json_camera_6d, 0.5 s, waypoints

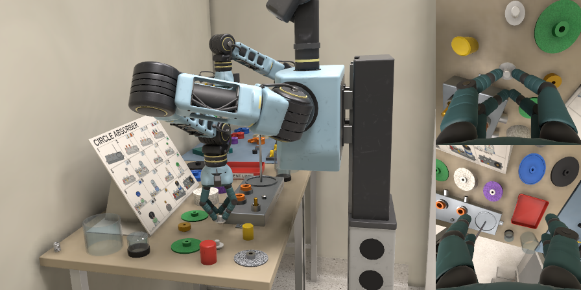R 25 -119 1543, 5 97 23, -5 -23 97, 112, tips 19 -66 131, 19 66 131, -19 66 131, -19 -66 131. L 3 179 1203, 6 97 23, -100 6 -1, 12, tips 19 12 131, 19 -16 132, -19 -5 128, -19 8 129. Base. Camera 506, -5 -97 -23
{"right": {"position": [0.025, -0.119, 1.543], "rotation": [-0.998, 0.058, -0.035, -0.047, -0.228, 0.973], "gripper": 0.112, "thumb": [0.019, -0.066, 0.131], "index": [0.019, 0.066, 0.131], "middle": [-0.019, 0.066, 0.131], "ring": [-0.019, -0.066, 0.131]}, "left": {"position": [0.003, 0.179, 1.203], "rotation": [0.028, 0.229, -0.973, -0.998, 0.060, -0.014], "gripper": 0.012, "thumb": [0.019, 0.012, 0.131], "index": [0.019, -0.016, 0.132], "middle": [-0.019, -0.005, 0.128], "ring": [-0.019, 0.008, 0.129]}, "base": [0.000, 0.000, 0.000]}

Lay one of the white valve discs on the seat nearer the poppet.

{"right": {"position": [0.025, -0.118, 1.544], "rotation": [-0.998, 0.058, -0.035, -0.047, -0.228, 0.973], "gripper": 0.112, "thumb": [0.019, -0.066, 0.131], "index": [0.019, 0.066, 0.131], "middle": [-0.019, 0.066, 0.131], "ring": [-0.019, -0.066, 0.131]}, "left": {"position": [0.008, 0.153, 1.211], "rotation": [0.028, 0.229, -0.973, -0.998, 0.060, -0.014], "gripper": 0.000, "thumb": [0.019, 0.003, 0.127], "index": [0.019, -0.001, 0.126], "middle": [-0.019, 0.002, 0.125], "ring": [-0.019, 0.001, 0.126]}, "base": [0.000, 0.000, 0.000]}
